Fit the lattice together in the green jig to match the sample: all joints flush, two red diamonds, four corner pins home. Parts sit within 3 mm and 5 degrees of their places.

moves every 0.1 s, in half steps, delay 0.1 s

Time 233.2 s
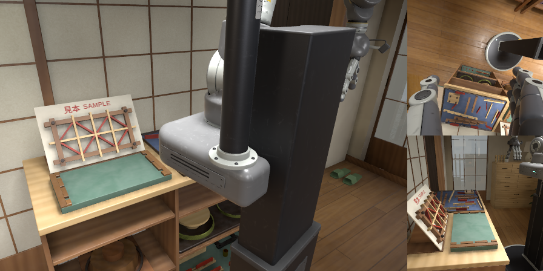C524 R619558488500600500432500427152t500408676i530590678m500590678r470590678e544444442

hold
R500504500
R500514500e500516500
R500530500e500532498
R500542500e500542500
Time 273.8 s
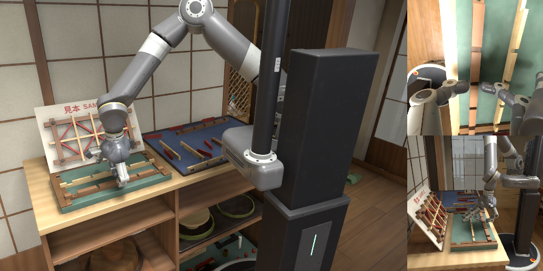C524 R429643474494599510443489581021t500477658i530625657m500521660r470623658e497505494

R520468524
R535480543
R547494561
R557500577
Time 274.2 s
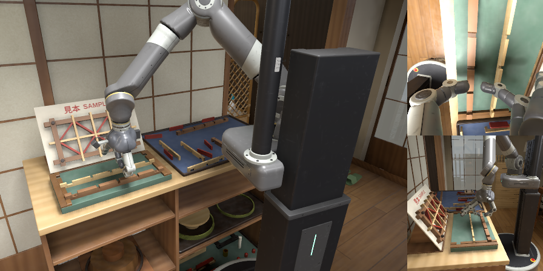C524 R435637481494599510443488581021t500477658i530625657m500521660r470623658e504499498

R563500584498500499500
R566498587498498499500
R565500589e552482545
R563500592
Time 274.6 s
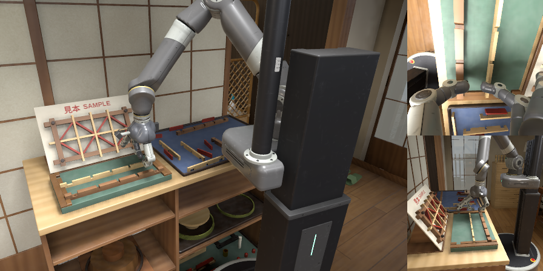C524 R449637500494599509442489581021t500477658i530625657m500521660r470623658e514494505

R561500592498498499500
R560500595
R558500597500498498500
R556500598499498496500
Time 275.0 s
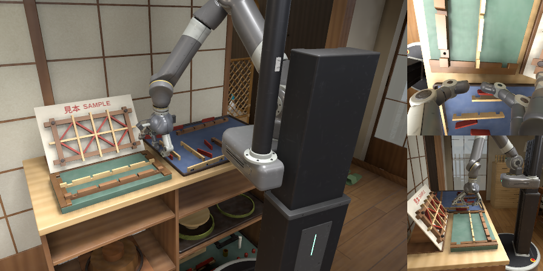C524 R463637520494600507441491580021t500477658i530625657m500521660r470623658e526491515

R555500600
R552500605498498499500
R550500607498498499500e555516551
R549500610498498499500
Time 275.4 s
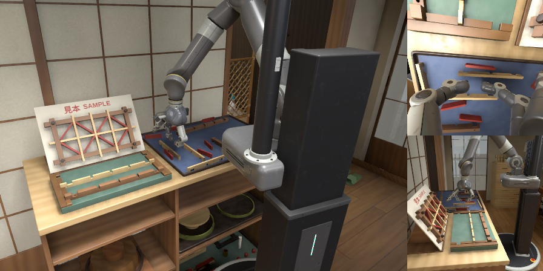C524 R475637543496600506439493579021t500477658i530625657m500521660r470623658e537491524

R547500612500498498500
R545500613500498498500
R542500615500498498500
R543500619500498498500
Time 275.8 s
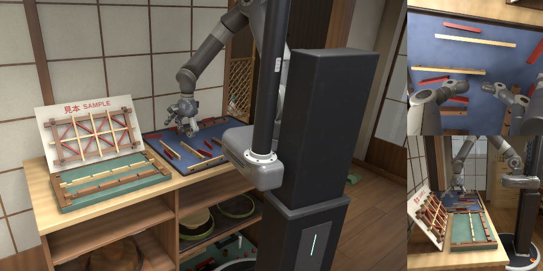C524 R485637567497600504438495578021t500477658i530625657m500521660r470623658e549496534

R541500622
R540500622500500500500e533544545
R538500625500498500500e530550546
R538500625e520552542
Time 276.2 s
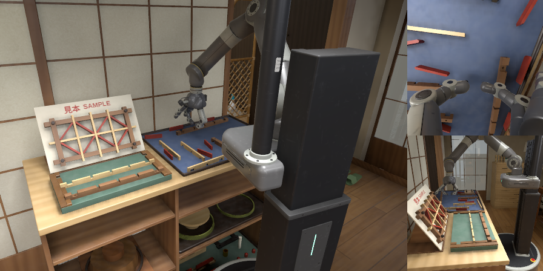C524 R495637595497600503437496577021t500477658i530625657m500521660r470623658e557505544

R536502623e512556540
R531510614502500500500e503562540
R528520598
R518526568502500500500
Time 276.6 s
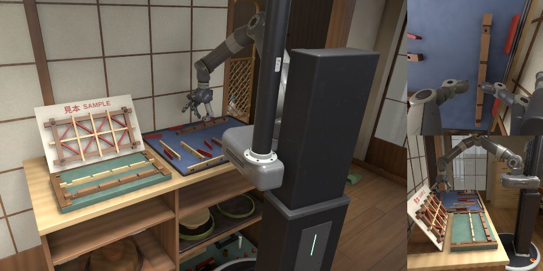C524 R502639621498600502436497577021t500477658i530625657m500521660r470623658e560518554

R510526541
R504516518502500500500
R501504504
hold
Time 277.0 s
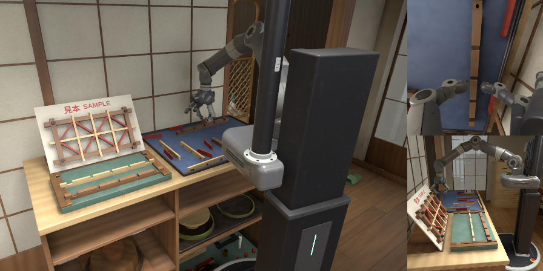C524 R505643629498600502436497577021t500477658i530625657m500521660r470623658e559527558

hold
hold
hold
R498512499
R498524499
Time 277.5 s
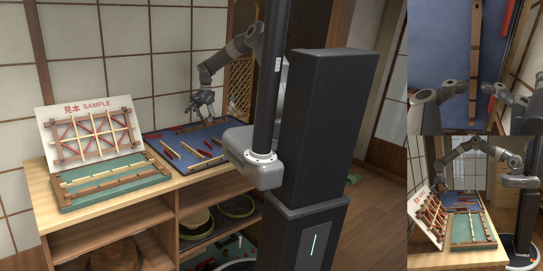C524 R505643629498600503436497577021t500477658i530625657m500521660r470623658e559527558

R498530500
R500528500
R502520500
R502512500
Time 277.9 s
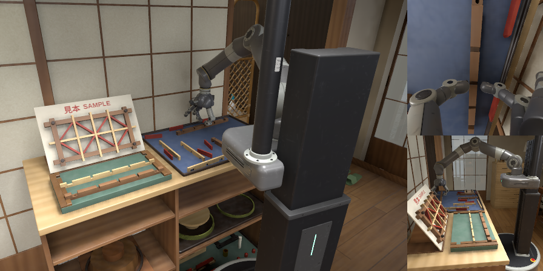C524 R504649628498600502436497577021t500477658i530625657m500521660r470623658e558530559

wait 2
R500500500
hold
Rt500505500m500496500
Rt500506500m500495500
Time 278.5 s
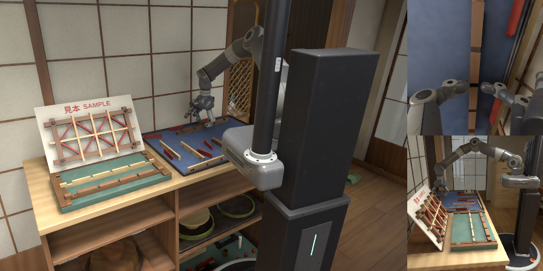C524 R504651628498600503436497577021t500477658i530625657m500521660r470623658e558531559

Rm500495500
Rt500504500m500495500
Rt500503500m500495500
Rt500501499m500496498r500501499
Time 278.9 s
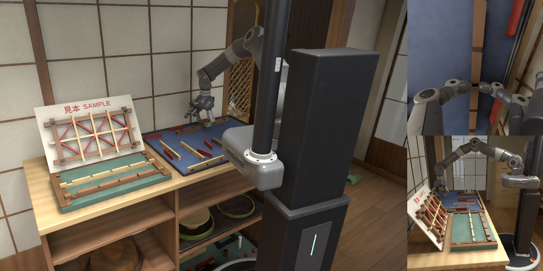C524 R504651628498600503436497577011t500482658i530625657m500516660r470623658e558531559

Rt500506495i500494505m500488492r500498502
Rt500511492i500493506m500480487r500494505
Rt500513491i500492506m500478485r500491507
Rt500515491i500492506m500476485r500491507
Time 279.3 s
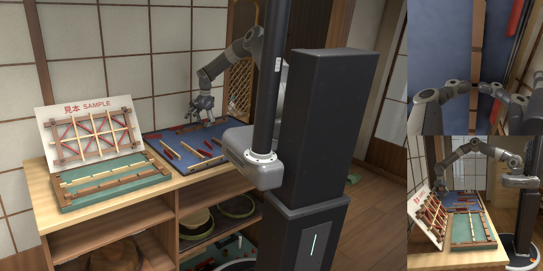C524 R504651628498600503436497577010t500481658i530620660m500515660r470620661e558531559

Ri500492506r500494504
Ri500492505r500498502
Ri500492505
R500498500i500492505r500501499
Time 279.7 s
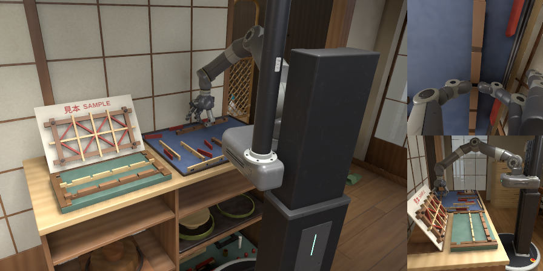C524 R504651628498600503436497577010t500482658i530611667m500515660r470607671e558531559

R500486500i500492505m500477485r500499501
R500468500i500492504r500496502
R501444494500496500500i500492504
R500428482500492500500
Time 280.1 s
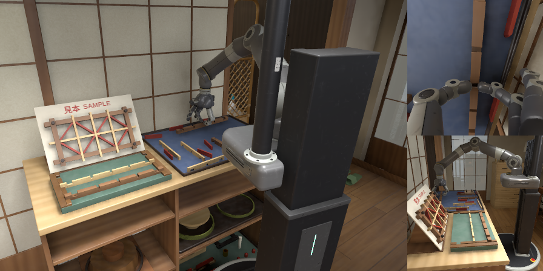C524 R504647628498600503436497577010t500482658i530601673m500515660r470607671e558529559

R498432455500482500500i500496502m500477486r500496502
R495448427500470500500r500495502e527436467
R494472397498458499500e530438464
R491490375498452499500r500495502e526440461
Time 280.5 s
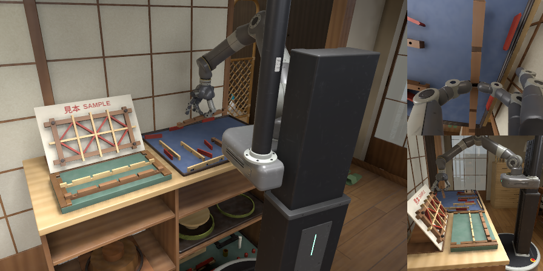C524 R504634619497600503426496567010t500482658i530595676m500515661r470601674e562515552

R488498365498450499500r500495502e519444460
R486500365498448499500
R485500368498448500500
R481500371498450500500
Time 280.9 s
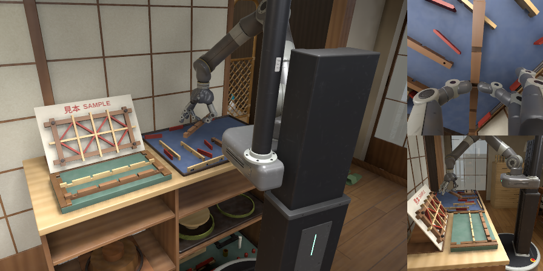C524 R501632590497600502406497534010t500482658i530595676m500515661r470595676e566503543

R478500376498450499500
R474500381498450499500e491478478
R471500386498450499500e488484482
R468500392498448500500
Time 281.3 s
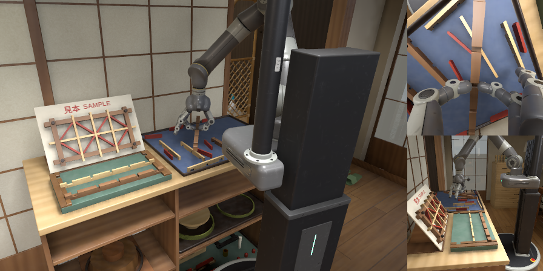C524 R496632562497600501400497495010t500482658i530595676m500515661r470595676e565495536

R461500398498448500500
R457500405500450500500
R452500413500450500500
R448500420498450499500
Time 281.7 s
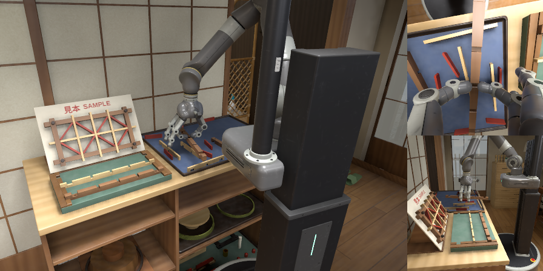C524 R488632540497600500410497457010t500482658i530595676m500515661r470595676e559493532

R442500428498450499500
R437500433498448500500e451524512
R432500440498450500500e448528515
R428498447500450502500e443530510
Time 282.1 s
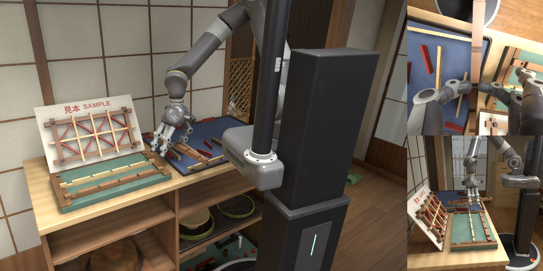C524 R475632523499600498434498425010t500482658i530595676m500515661r470595676e548496534

R421500455500450502500
R418500460500450500500
R414498467500450500500
R411498472500450502500
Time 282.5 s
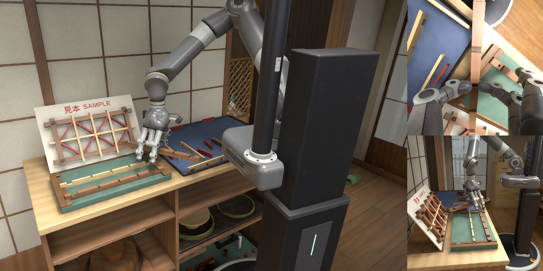C524 R460632514499600498462497407010t500482658i530595676m500515661r470595676e534503535

R408500477500450502500
R405500482500450502500
R400500487500450502500e431554488
R398500487500450502500e428558482
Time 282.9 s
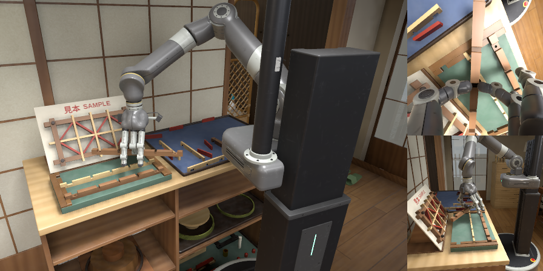C524 R437632508500600497506497400010t500482658i530595676m500515661r470595676e519513534

R401500491500450502500
R408502493500450502500
R425514495500458502500
R446526498502470501500
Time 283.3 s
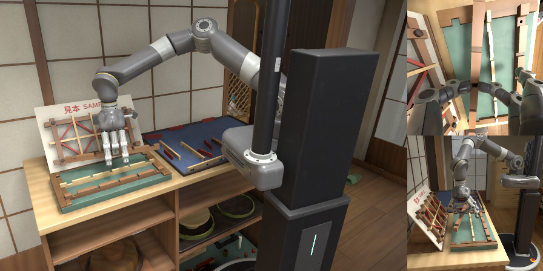C524 R415633506502600497543497410010t500482658i530595676m500515661r470595676e503525529

R469528499502484501500
R487524499501494504500
R498514500501498504500t500513492i500499500m500479487
Rt500510494i500497501m500484491r500497501
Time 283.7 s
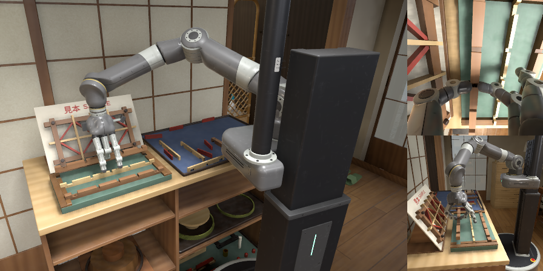C524 R407638505502600498557497418010t500482658i530595676m500515661r470595676e496533525

Rt500508496m500488493
R500498500500500500500t500507496i500499500m500489494r500499501
Ri500501500r500501500
hold
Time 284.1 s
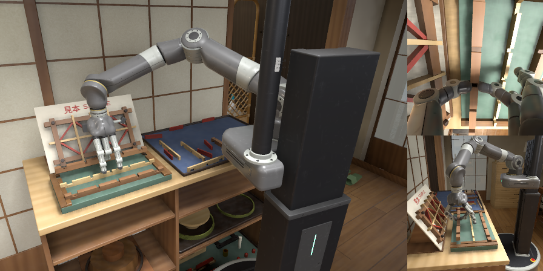C524 R407639505501600498557498418010t500481659i530592677m500515661r470592677e496533525

Ri500507497r500507497
Ri500514493r500514493
Ri500513493r500513493
Ri500513492r500513492
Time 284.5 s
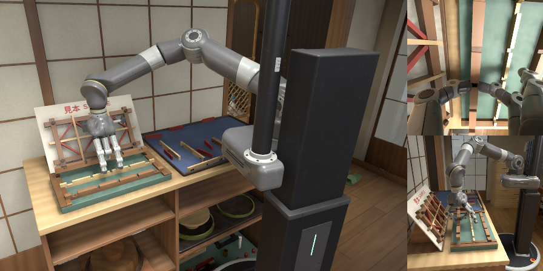C524 R407639505501600498557498418010t500481659i530603672m500515661r470603672e496533525

Ri500513491r500513491
Ri500512491r500512491
Ri500511491r500512491
Ri500508494r500508493
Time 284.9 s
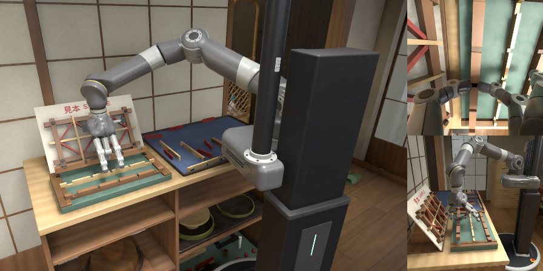C524 R407639505501600498557498418010t500481659i530617662m500515661r470618662e496533525

Ri500504497r500506495
hold
hold
R502502500500500498500
R502506500501498496500
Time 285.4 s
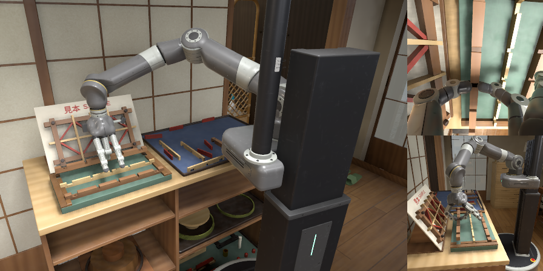C524 R407639505501600498557498418010t500481659i530623658m500515661r470626656e496533525

R500510500
R500512500
R502512500
R502510500
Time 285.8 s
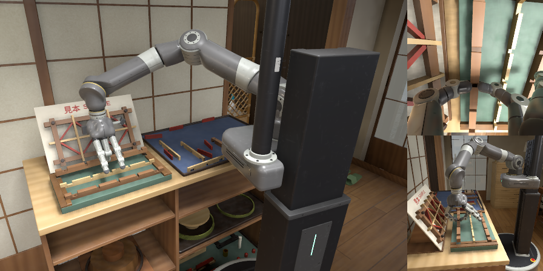C524 R407641505503600499558497418010t500481659i530623658m500515661r470626656e495534524

R500510500
R500508500
R500508500
R500508500
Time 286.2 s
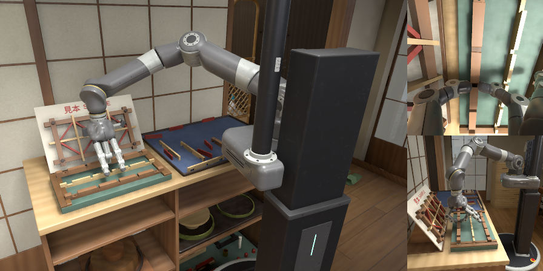C524 R407643505503600499558497418010t500481659i530623658m500515661r470626656e494535524

R500506500
R498502499
R497502497
R500502498
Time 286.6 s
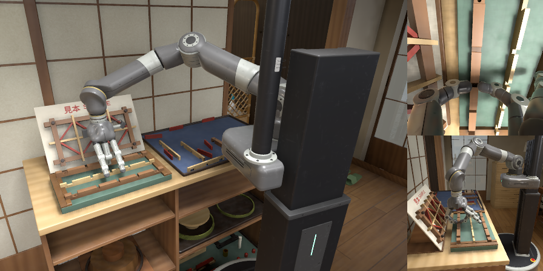C524 R407644505503600499557497418010t500481659i530623658m500515661r470626656e494536524

hold
R502502500499500502500
R502504501
R504504501
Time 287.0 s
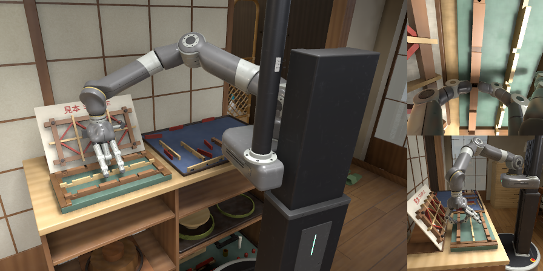C524 R407645505502600498557497418010t500481658i530623658m500515661r470626656e494536524

R504506501
hold
R504508501
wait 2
R502494501e504504507
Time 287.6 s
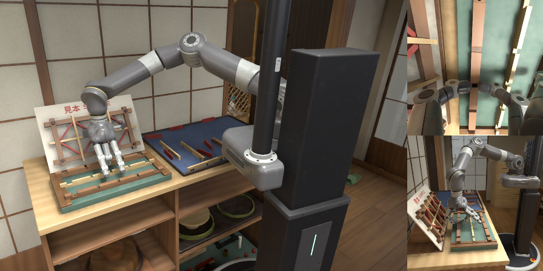C524 R407645505502600498557498418010t500481658i530623658m500515660r470626656e495536525

R502482501e508494506
R502470500
R502468500
R500482500
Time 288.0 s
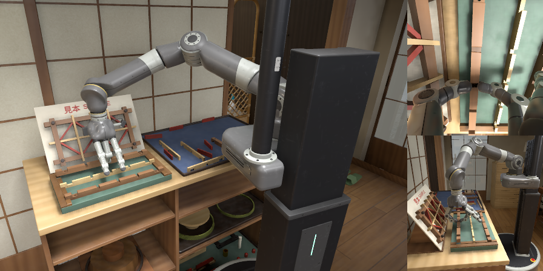C524 R408641505502600498557497418010t500481658i530623658m500515661r470626656e496535526

hold
hold
R500498500
hold
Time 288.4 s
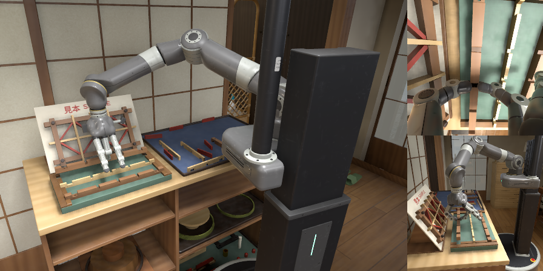C524 R407639505502600498557497418010t500481658i530623658m500515661r470626656e496533525

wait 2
R500502500
R502506500501500498500
R502510500503500495500
R500512498
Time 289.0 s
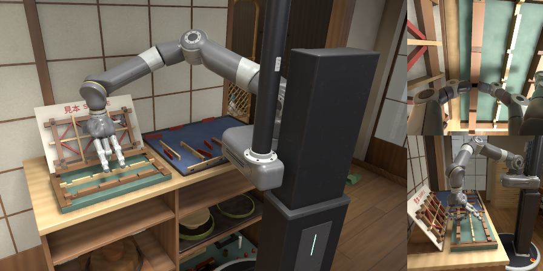C524 R408640505503600499557497418010t500481658i530623658m500515661r470626656e495534525

R500510498
R500508502
R500508502
R500510500
